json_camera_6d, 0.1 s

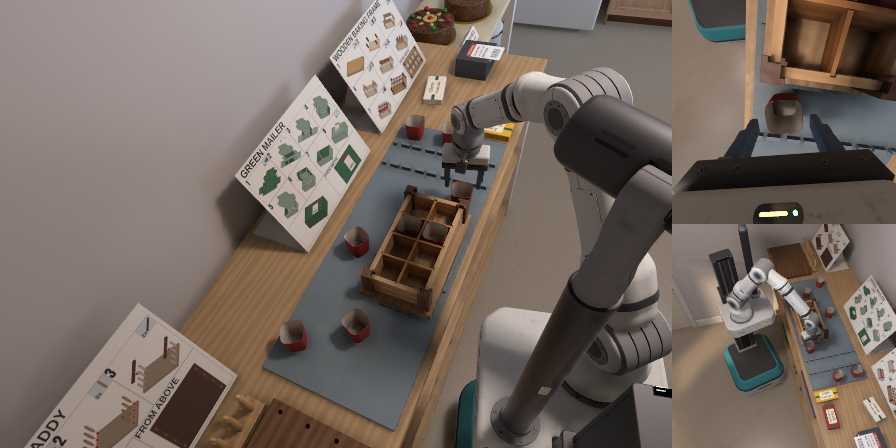R 337 -110 1209, 15 60 79, -96 -10 26, 69. Base. Camera 1033, -15 -60 -79
{"arm": {"position": [0.337, -0.110, 1.209], "rotation": [-0.235, 0.794, -0.560, -0.961, -0.102, 0.258], "gripper": 0.069}, "base": [0.000, 0.000, 0.000]}

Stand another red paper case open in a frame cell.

{"arm": {"position": [0.337, -0.109, 1.212], "rotation": [-0.235, 0.795, -0.559, -0.961, -0.103, 0.258], "gripper": 0.069}, "base": [0.000, 0.000, 0.000]}
